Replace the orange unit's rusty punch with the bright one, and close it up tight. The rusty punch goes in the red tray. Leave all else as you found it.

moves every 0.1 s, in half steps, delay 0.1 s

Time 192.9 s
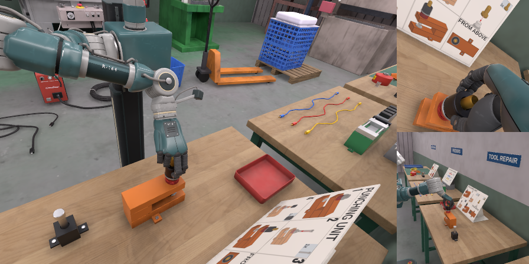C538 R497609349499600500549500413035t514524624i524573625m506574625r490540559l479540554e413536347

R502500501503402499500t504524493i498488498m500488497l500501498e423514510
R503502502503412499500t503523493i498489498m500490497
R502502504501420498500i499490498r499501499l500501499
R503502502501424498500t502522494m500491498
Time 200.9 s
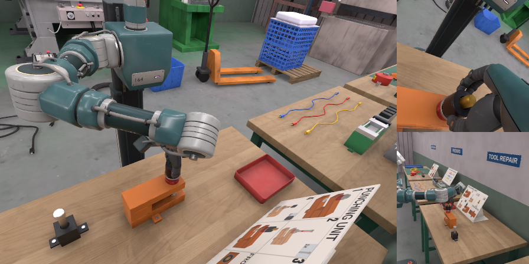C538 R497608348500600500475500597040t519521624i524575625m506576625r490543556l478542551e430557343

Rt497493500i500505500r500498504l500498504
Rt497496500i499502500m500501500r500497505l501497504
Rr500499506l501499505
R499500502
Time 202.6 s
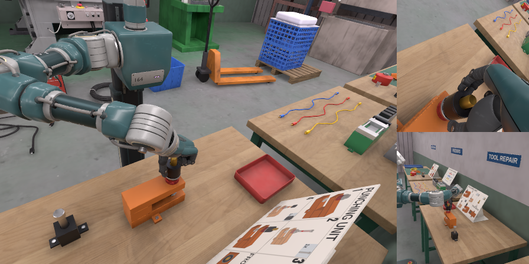C538 R497608348499600500568501573049t515515624i523579625m506579625r490540566l478539559e405556343

R502498504498594496500e451450522
R502498504498584496500
R501498503498580499500
R499498504498576499500
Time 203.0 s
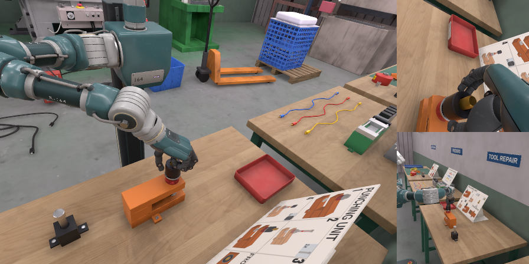C538 R497608348500600500599500513049t515515624i523579625m506579625r490540566l478539559e394546347

R501498506498574499500e503490502
R503498507498578499500e511520491
R502500504498586499500e527538482
R503498502498594499500
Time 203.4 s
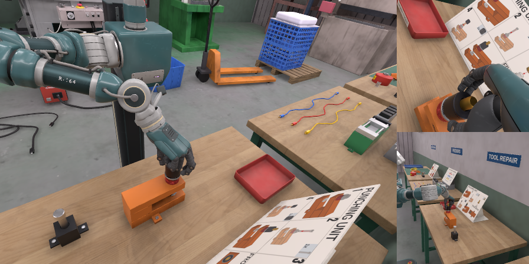C538 R497608349500600500592500461049t515515624i523579625m506579625r490540566l478539559e395544348

R503496502497602501500
R504496505497610501500
R503498507499614502500e614478496
R502500504499614502500e616468507
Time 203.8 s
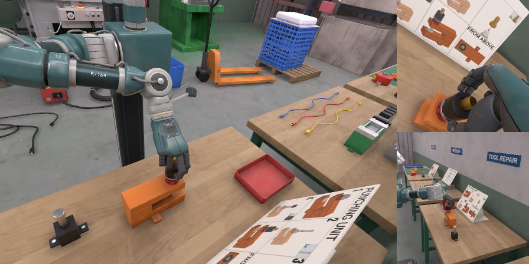C538 R498608349501600500545500411049t515515624i523579625m506579625r490540566l478539559e409544345

R501498503499614502500e614474515
R499498504499608502500e601468523
R498500506499592502500e582460529
R499498504498568503500t500504500i500497500m500497500e560466526
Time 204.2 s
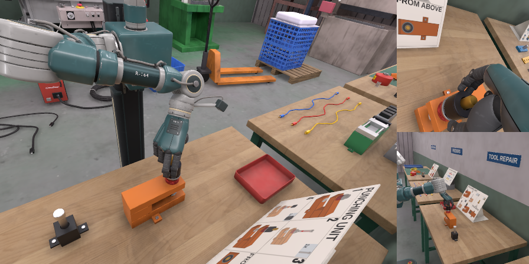C538 R498608349501600500468501405049t515515624i523579625m506579625r490540566l478539559e431539347

R501498506501540503500t500509500i500491500m500491500
R501498503502518501500t500506500i500498500m500498500
R499500504500502500500t501517497i499492499m499493498r500500498l501500498
R501500506500486500500t502529491i498486497m499487496r500500497
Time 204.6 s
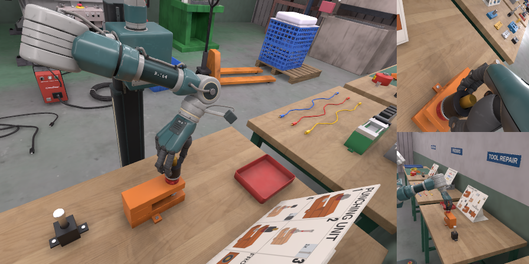C538 R498608349500600500439500421040t515521624i524575625m507576625r490540566l478539559e439534351

R501500506500462500500t503536486i498481495m499483494l501500497
R501498503502436501500m500483494r500500497e457494492
R501498503502408501500t503536485i498476494m500479493r500500497l500500498
R500498500502390501500t502532488i499479495m500481494r500500497l500500498e404498488
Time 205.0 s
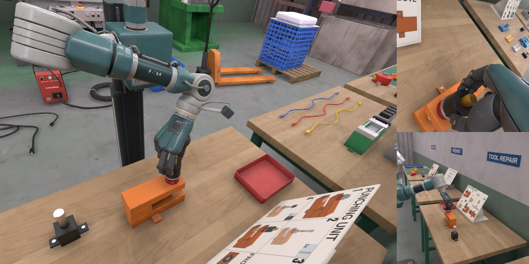C538 R498608349500600500459500409035t516525624i523575625m505575624r490540563l479540556e434534350

R500500500501384498500t502524493i499483497m500485497r500500497l500501498
R502500501501384498500t502526492i499485497m500487497l500501498e382522492
R502500501502386501500t502524493i499487498m501489497r500501497l500501498
R502502501502390501500t503526492l500501498e394532502
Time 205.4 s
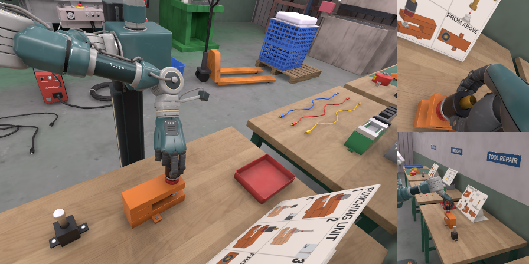C538 R497608349500600500537500407036t515522624i523573625m505573625r490540559l479540554e413535348

R502502501501400498500t502522494i499490498m500491497l500501498e418522509
R501502503503410499500t502523494i499490498r500501499
R502502504502418501500t503527492i499488497m500490497
R503502502502422501500t503528491i499487497m500489497r499501499
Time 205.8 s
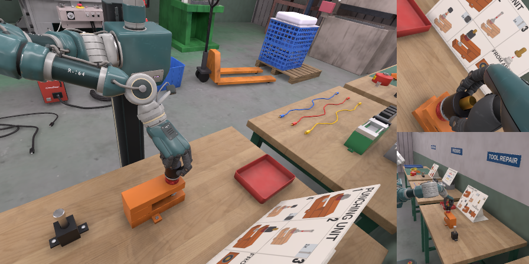C538 R497608349500600500589500454036t515522624i524573625m506573625r490541557l478542551e397539349

R502502504501424498500t503530491r499501499e484548491
R502502504503422499500t503530490m500489497
R502502504503418499500
R502502504502414501500r500501500
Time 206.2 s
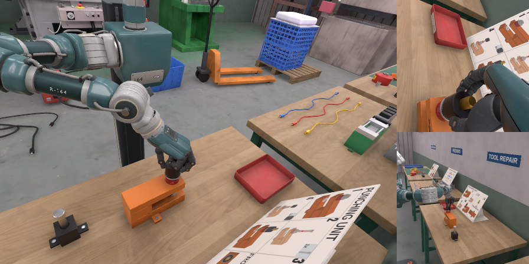C538 R497607348500600499600500506036t515522624i524573625m506572624r490542556l478542551e393547348

R502502504502406501500t501529491m500490497
R502502504503394502500e572534479
R502502504503384502500
R502502504503382502500e604518486
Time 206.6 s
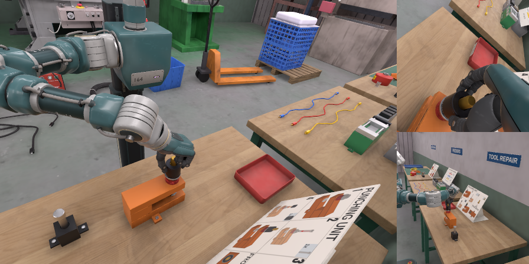C538 R497608348500600499575500566036t516522624i524573625m506572625r490543556l478542551e402555344

R502502504503380502500
R501500503501380503500e611506501
R501500503501400503500t500516497i499492499m500494499
R501500503501440503500t500501500i500499500m500499500
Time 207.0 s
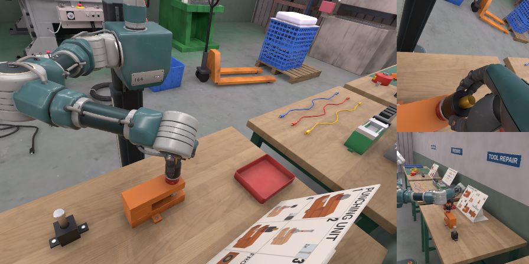C538 R497608348501600500502500600036t516523624i524574625m506573625r490543556l478542551e423558342

R498500503501474503500t500498500i500500499m500500499
Rt499498500i500501500m500501500
Rt499498500i500501500m500502500
Rt500498500i500502500m500502500
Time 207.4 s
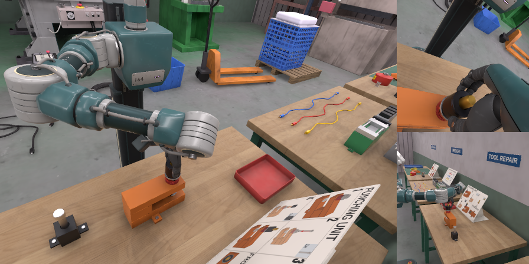C538 R497608348501600500475500597040t517520624i524575625m506575625r490543556l478542551e430558343

Rt500494500i500504500m500505500r500499502l500499501
Rt499495500m500505500r500500504l500499503
R501498503500506500500t499497500i499501500m500502500r500499505l500499503
R501498503500526500500r500499503l501498506e482498498
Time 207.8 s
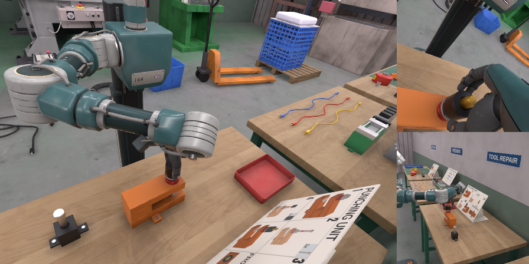C538 R497608348500600500475500597050t516515624i524579625m506580625r490542559l478541553e430558343

R501500503500550500500r500497504
R499500504497580501500r500498504l501499504e433496495
R499500504497602501500
R499498504498612499500r500500502e397488505
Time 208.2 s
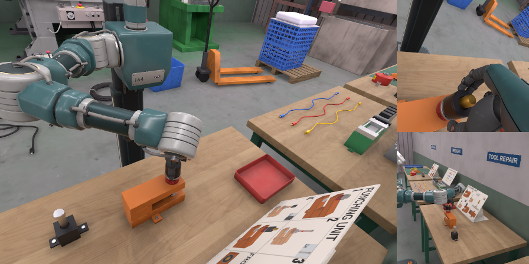C538 R497608348499600499517501599049t516515624i523579625m506579625r490540564l479539559e422558342

R499500504499614497500l500500501
R501498506498614499500
R502498504498610499500e422472519
R504498505498600499500e442454521
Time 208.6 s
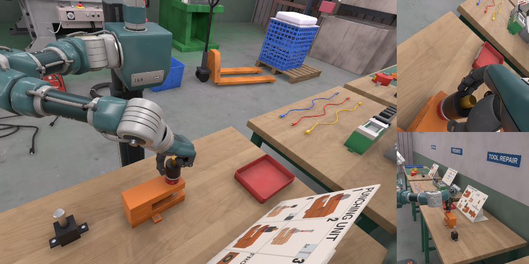C538 R497608348499600500583501556049t516515624i523579625m506579625r490540565l479539560e402555344

R501498506499588497500
R501498506497580498500e478450519
R501498503497576498500
R502498504498574499500e500476507
